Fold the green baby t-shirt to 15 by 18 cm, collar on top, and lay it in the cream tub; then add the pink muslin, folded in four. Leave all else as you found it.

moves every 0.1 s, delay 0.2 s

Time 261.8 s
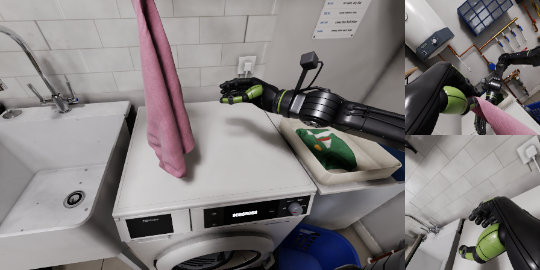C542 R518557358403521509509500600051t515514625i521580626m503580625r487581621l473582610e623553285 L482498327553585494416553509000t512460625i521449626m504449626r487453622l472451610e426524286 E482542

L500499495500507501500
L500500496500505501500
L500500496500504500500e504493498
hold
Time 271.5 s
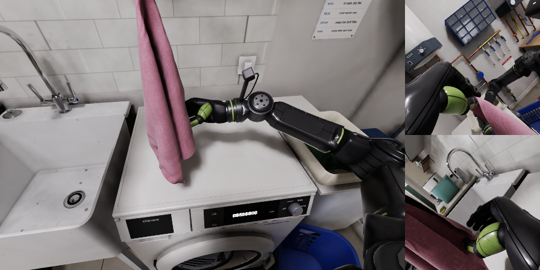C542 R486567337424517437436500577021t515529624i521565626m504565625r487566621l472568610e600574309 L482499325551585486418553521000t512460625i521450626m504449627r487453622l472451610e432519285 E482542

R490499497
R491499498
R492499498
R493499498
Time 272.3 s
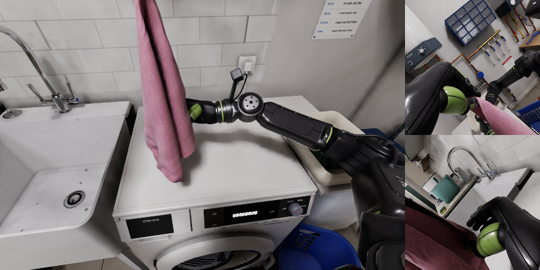C542 R479567337424517437436500577021t515529624i521565626m504565625r487566621l472568610e596575312 L483499325551585486418553521000t512460625i521450626m504449627r487453622l472451610e432519285 E482542

hold
hold
hold
hold
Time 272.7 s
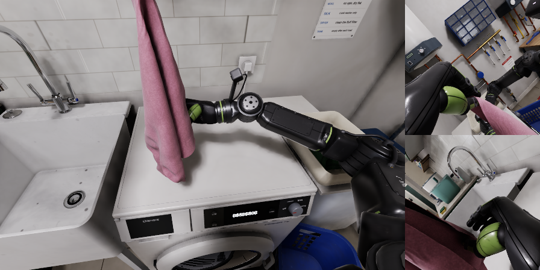C542 R479567336424517437436500577021t515529624i521565626m504565625r487566621l472568610e596575312 L483499325551585486418553521000t512460625i521450626m504449627r487453622l472451610e432519285 E482542

Rt500503499i500498499r500494500l500493500
Rt500508498i500495499m500499500
R500499498t500502500i500499500m499500500r500495500
Rt500504500i500498500m500499500
R500499498t501508498i500496499m500498499r500499500
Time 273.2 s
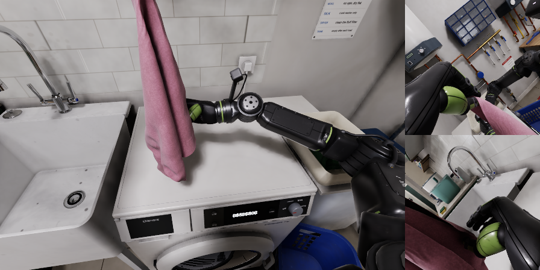C542 R479567336424517437436500577017t515532624i521563625m504564625r487561622l472562610e596575312 L483499325551585486418553521000t512460625i521450626m504449627r487453622l472451610e432519285 E482542

Rt500500501i500499500m500497500r500502500l500502500
Rt499500500i500499500m500499500r500498500l500499500
Rt499495502i500501501m500498501r500501500l500502500
Rt500502499i500499500m501500500r500497500l501497500
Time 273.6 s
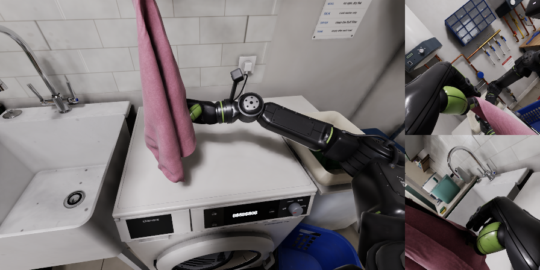C542 R479567336424517437436500577008t516538623i521559624m504562624r487560622l472561610e596575312 L483499325551585486418553521000t512460625i521450626m504449627r487453622l472451610e432519285 E482542

R500498498t500500501m500497500r501500500l501500500
Rt501504499i500498500m500499500r500497500l500496500
Rt500499500m500498500r500501500l500501500
R499499498t500504499i500498500r500497500l500497500
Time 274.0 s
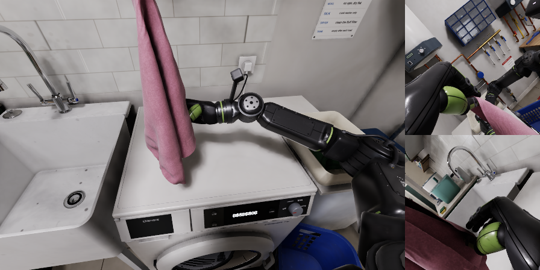C542 R479567336424517437436500577010t515536624i521559625m504561625r488558622l473560610e596575312 L483499325551585486418553521000t512460625i521450626m504449627r487453622l472451610e432519285 E482542

Rt500500501i500498500m500496500r500499500l500500499
R500499498t500502500m500499500r500496500l500497499
R500499498t500499500m500498500r500501500l500501500
Rt500504499i500498500r500496500l500496500
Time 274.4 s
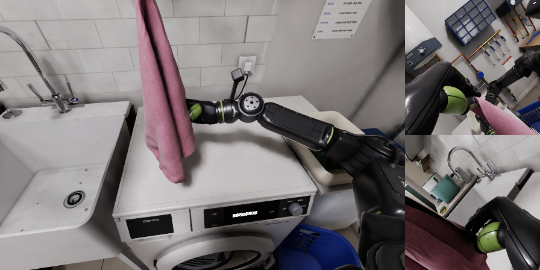C542 R480567336424517437436500577005t515538624i521557625m504558625r488556622l472558609e596575312 L483499325551585486418553521000t512460625i521450626m504449627r487453622l472451610e432519285 E482542

Rt501509497i500495498m500498499
Rt501513496i500493498m500497499
R500499498m500497499
hold
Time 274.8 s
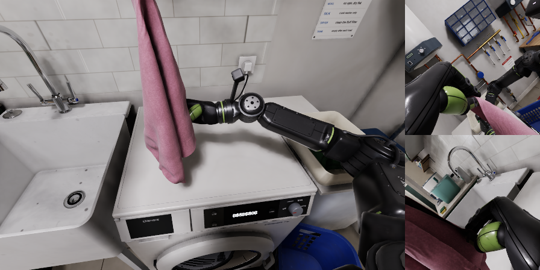C542 R480567336424517437436500577000t516542623i521555625m504556625r488553622l472555609e597575311 L483499325551585486418553521000t512460625i521450626m504449627r487453622l472451610e432519285 E482542

Rt501508497i499493497r500499500l500499500
R499499498m500498499
Rr500499500l500499500
hold
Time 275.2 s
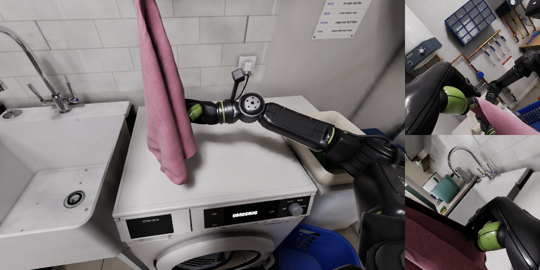C542 R480567336424517437436500577000t515544622i521555625m504554624r488552622l472554609e597575311 L483499325551585486418553521000t512460625i521450626m504449627r487453622l472451610e432519285 E482542

hold
hold
hold
hold
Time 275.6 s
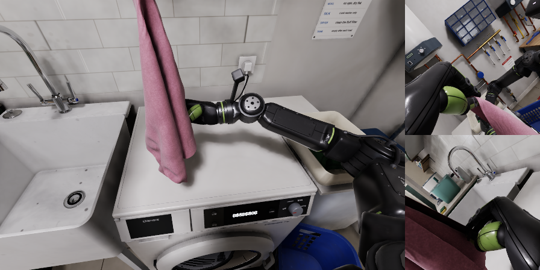C542 R480567336424517437436500577000t515544622i521555625m504554624r488551622l472553609e597575311 L483499325551585486418553521000t512460625i521450626m504449627r487453622l472451610e432519285 E482542

hold
hold
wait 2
R500498499 L499499497500493503500
L499499497500486506500
